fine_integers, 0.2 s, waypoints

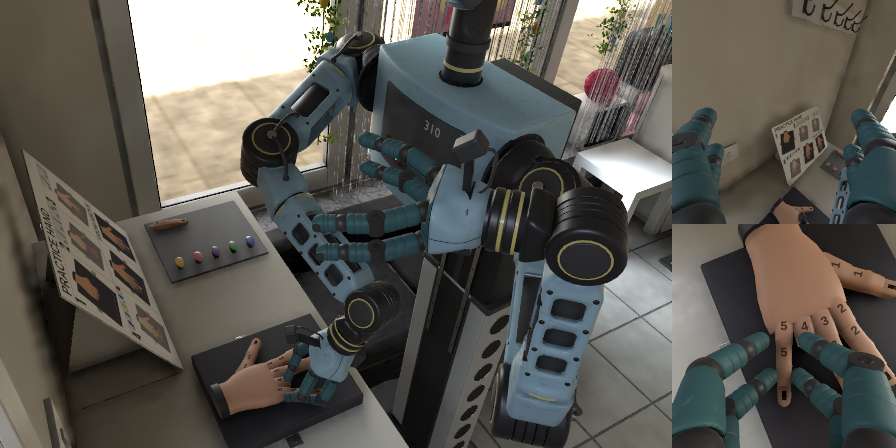R 385 103 953, 43 -22 -88, -45 -89 0, 24, tips 19 -20 132, 19 20 131, -19 13 130, -19 -13 130. L 410 232 1451, 61 -79 -10, -78 -62 11, 112, tips 19 66 131, 19 -66 131, -19 -66 131, -19 66 131. Base. Camera 695 618 1804, -44 -63 -63, -85 53 6
38521,10285,95280,28581,-6797,7252,2360,1858,-2016,13154,1857,1964,13118,-1857,1337,13017,-1857,-1335,13014,41015,23191,145135,17832,-7582,15369,11170,1856,6612,13103,1857,-6615,13100,-1857,-6615,13100,-1857,6615,13100,0,0,0

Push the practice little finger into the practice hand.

38630,10223,95250,28574,-6806,7267,2381,1858,-2015,13156,1857,1962,13123,-1857,1787,13017,-1857,-1785,13014,41093,23143,145123,17838,-7596,15372,11170,1856,6612,13103,1857,-6616,13100,-1857,-6616,13100,-1857,6616,13100,14,-12,1
